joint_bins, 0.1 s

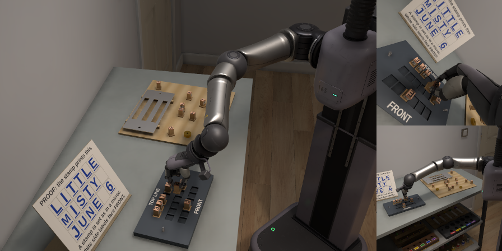R joints 90 14 80 58 -121 -89 103, 642 -99 74, 0 0 -100, 55 -84 0, 3, tips 13 29 104, 14 51 105, 5 38 53, -8 37 46. Torso joints 788. Base. Camera 1177 583 935, -51 -61 -61, -77 64 0

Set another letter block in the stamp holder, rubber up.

127 128 127 128 128 129 129 0 128 128 128 128 128 128 128 128 128 128 128 128 128 128 128 128
